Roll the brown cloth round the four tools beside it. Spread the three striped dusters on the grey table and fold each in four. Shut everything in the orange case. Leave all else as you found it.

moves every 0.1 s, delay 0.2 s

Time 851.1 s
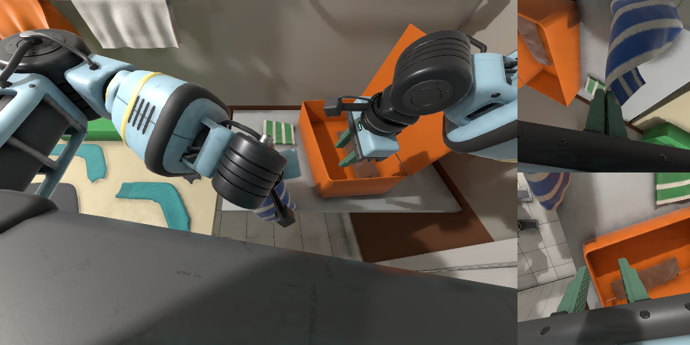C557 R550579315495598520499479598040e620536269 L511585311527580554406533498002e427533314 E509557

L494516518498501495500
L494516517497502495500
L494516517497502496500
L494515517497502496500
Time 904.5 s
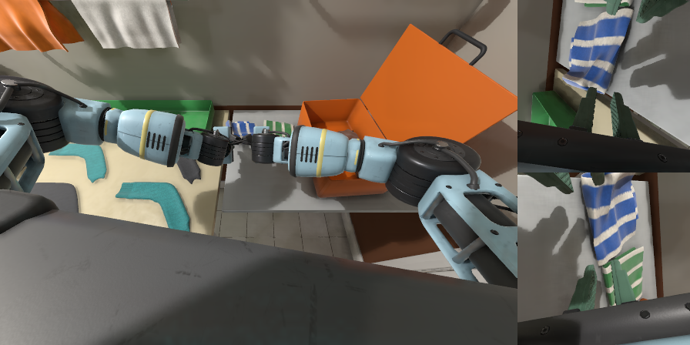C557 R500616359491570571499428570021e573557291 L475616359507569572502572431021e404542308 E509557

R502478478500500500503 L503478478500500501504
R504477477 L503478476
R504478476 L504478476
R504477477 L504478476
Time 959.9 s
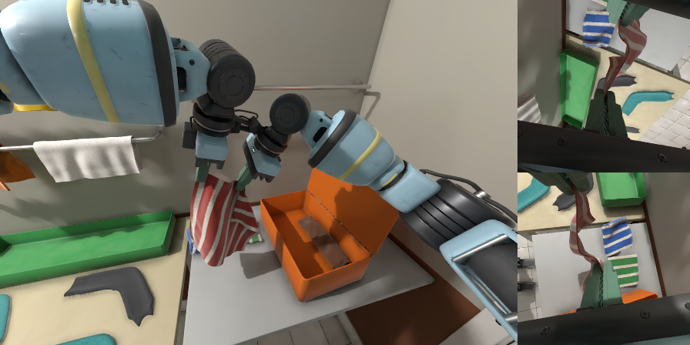C528 R487557340447584513476470592002e577546301 L467546331463591520525530408002e426496274 E496529

hold
hold
hold
hold
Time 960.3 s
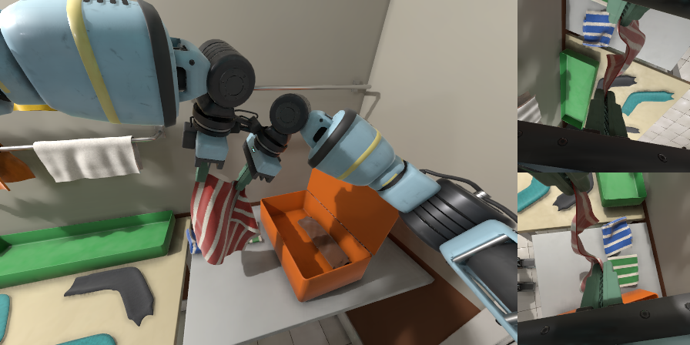C528 R487557340447584513476470592002e577546301 L467546331463591520525530408002e426496274 E496529

hold
hold
hold
hold
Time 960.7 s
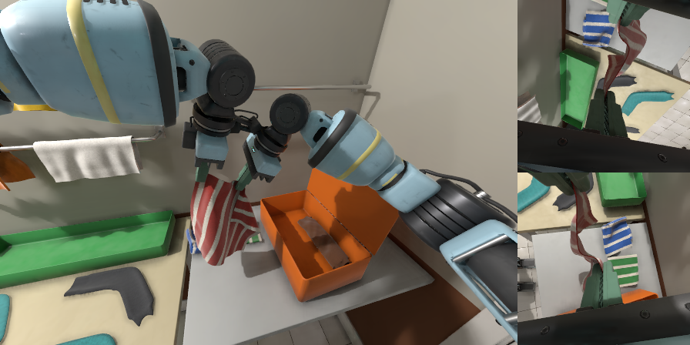C528 R487557340447584513476470592002e577546301 L467546331463591520525530408002e426496274 E496529

hold
hold
hold
hold
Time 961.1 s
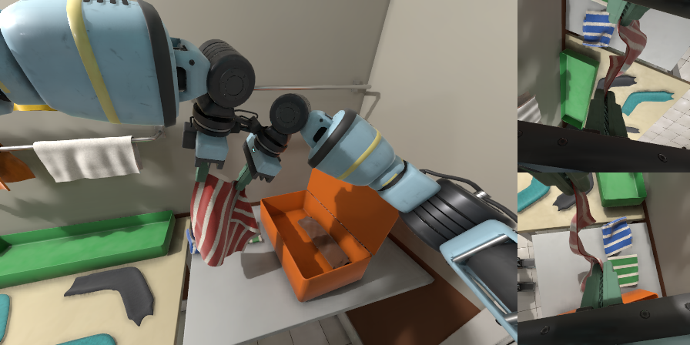C528 R487557340447584513476470592002e577546301 L467546331463591520525530408002e426496274 E496529

hold
hold
hold
hold
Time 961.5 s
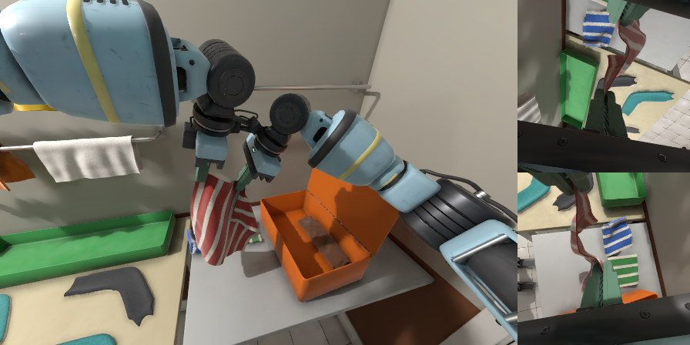C528 R487557340447584513476470592002e577546301 L467546331463591520525530408002e426496274 E496529

hold
R499500499499499502500 L499499499499500501500
R497501498498498504500 L499497499
R494502498496498507500 L499495498498499503500
R492501497495497510500 L498494497497499504500
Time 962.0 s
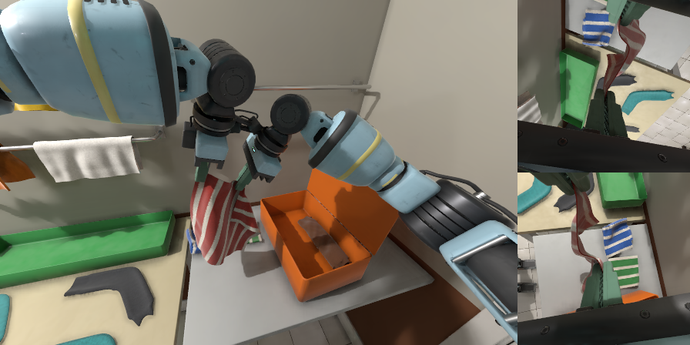C528 R486557340445583511476471592002e577547301 L467545331463591519524530408002e426496274 E496529

R492501496496497511500 L498493497497499504500
R492501496496497511500 L497493496497499504500
R492501496495496511500 L497493496497499504500
R492501497495497510500 L497493497497498504500
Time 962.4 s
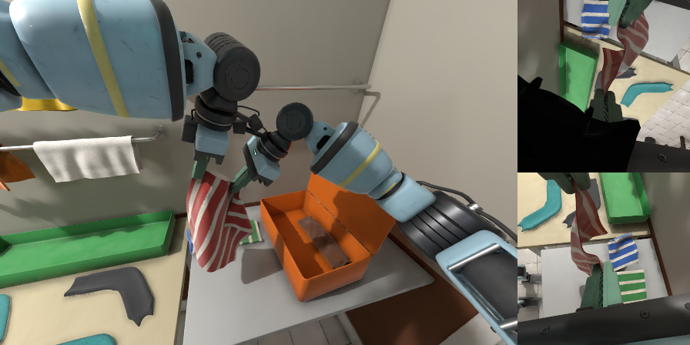C528 R483558338432574504476473593002e578553301 L466542329457589515524527407002e429495274 E496529

R493501498497498508500 L498494498498499504500
R496500498498498506500 L499496498498500503500
R498500498 L499498499
R499501499499500501500
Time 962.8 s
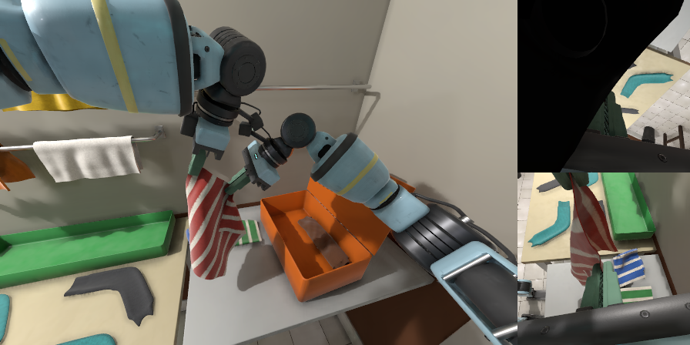C528 R480558337424565497475475594002e578559300 L465540328452587511524525406002e432495274 E495529

hold
hold
hold
hold
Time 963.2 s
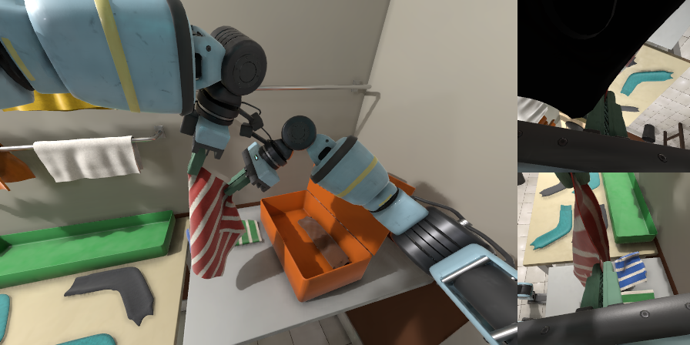C528 R480558337423564496475476594002e578559300 L465540328452587510524524406002e432495274 E496529

hold
hold
hold
hold
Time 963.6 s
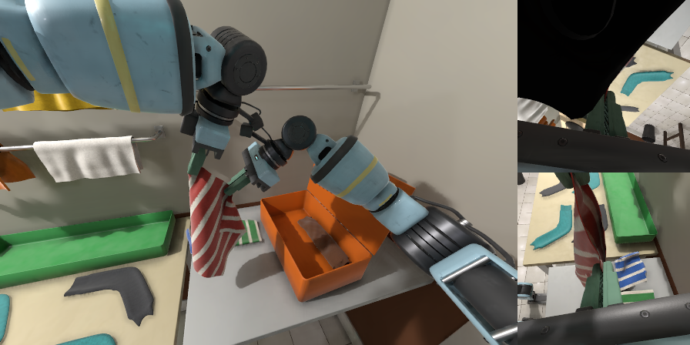C528 R480558337423564497475476594002e578559300 L465540328452587510524524406002e432495274 E496529

hold
R500500500500500500509
hold
R500500500500500500509
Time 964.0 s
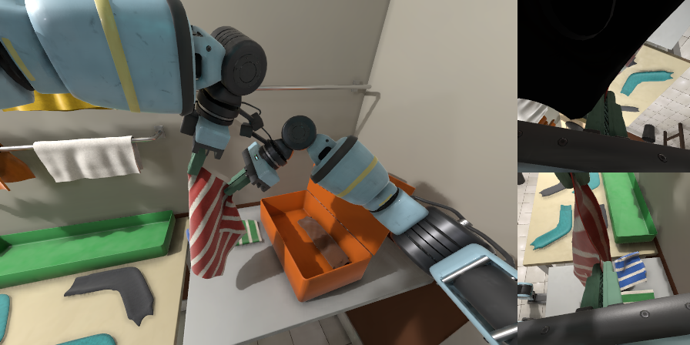C528 R480558337423564497475476594003e578559300 L465540328452587510524524406002e432495274 E496529

hold
hold
R501501501
R502503501
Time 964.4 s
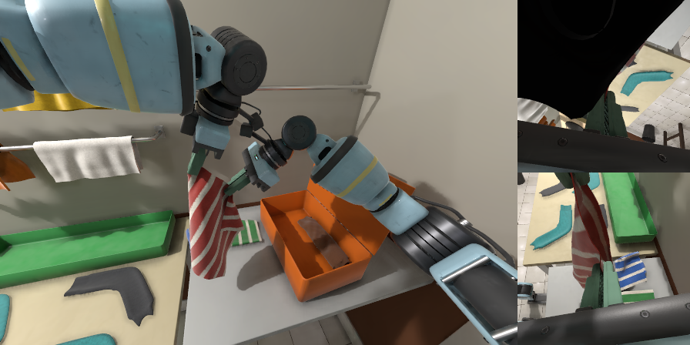C528 R480558337423564497475476594003e578559300 L465540328452587510524524406002e432495274 E496529

R503504502
R503504502
R503505502
R503506502
